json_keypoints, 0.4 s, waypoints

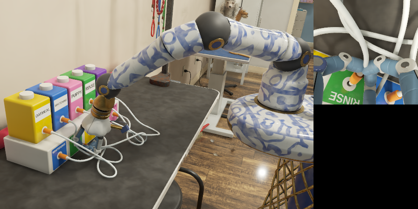R 684 55 32, 26 -13 -96, 44 90 0, 0, tips 0 -10 131, 1 1 131, -3 9 131. Base. Camera 530 909 582, -6 -91 -40, -100 4 7
{"arm": {"points": [652.3, 69.9, 146.7, 679.7, 45.9, 31.9, 688.5, 63.9, 32.0], "thumb": [0.0, -10.0, 130.7], "index": [0.7, 1.4, 130.7], "middle": [-2.9, 9.5, 131.1]}, "base": [0.0, 0.0, 0.000]}

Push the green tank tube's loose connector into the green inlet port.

{"arm": {"points": [650.0, 70.5, 147.3, 672.3, 36.4, 32.4, 691.2, 74.8, 32.7], "thumb": [0.0, 11.5, 114.2], "index": [-24.4, -13.7, 99.7], "middle": [17.0, -9.7, 103.1]}, "base": [0.3, -0.2, -0.001]}
